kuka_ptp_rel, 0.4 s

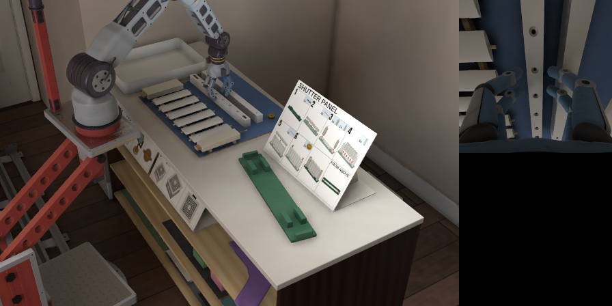R joints -6 53 95 0 33 13, 831 64 51, 0 0 -100, 99 -12 0, 40, tips 18 -28 147, 18 28 147, -18 28 147, -18 -28 147. Torso joints 494. Base. Camera -586 -1760 1404, 51 63 -58, 78 -63 0

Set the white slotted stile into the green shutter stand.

PTP_REL {A1 -0.01, A2 1.90, A3 -0.64, A4 0.00, A5 -1.24, A6 0.01}
GRIP(40.2)
